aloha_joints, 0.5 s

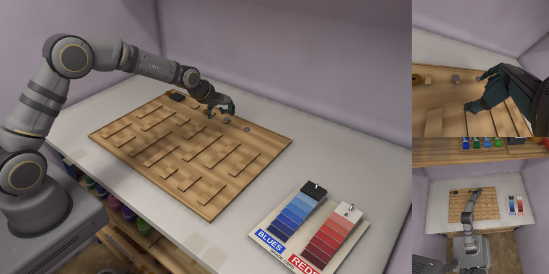R joints -2 39 -17 85 -2 18 40, 637 -111 80, 16 16 -97, 75 -66 2, 43, tips 13 2 104, 13 77 105, 5 36 62. Torso joints 514. Base. Camera -26 -636 651, 58 53 -62, 65 -76 -4
[-0.042, 0.686, -0.298, 1.485, -0.029, 0.321, 0.693, 0.53, 0.013, 0.002, 0.104, 0.013, 0.077, 0.105, 0.005, 0.036, 0.062, 0.514, 0.000, 0.000, 0.000]

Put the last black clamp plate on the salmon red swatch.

[-0.208, 0.786, -0.207, 1.279, -0.111, 0.446, 0.587, 0.53, 0.013, 0.001, 0.104, 0.013, 0.077, 0.105, 0.005, 0.036, 0.062, 0.514, 0.000, 0.000, 0.000]
